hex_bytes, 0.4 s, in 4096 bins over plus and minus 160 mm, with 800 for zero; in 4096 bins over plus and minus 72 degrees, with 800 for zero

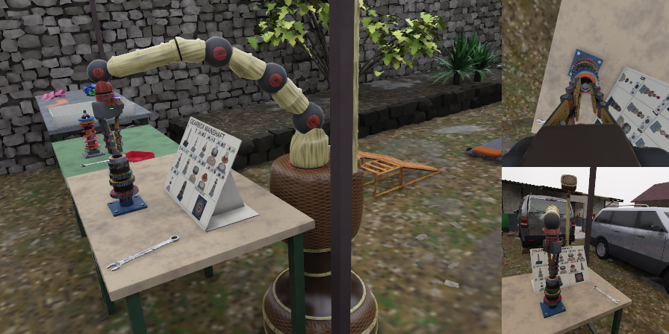R -530 430 1455, 1 100 0, 60 -1 80, 18. Base. Camera 670, -3 35 94, 100 7 0

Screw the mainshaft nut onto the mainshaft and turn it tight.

8057FB805802804D36FFF800800800
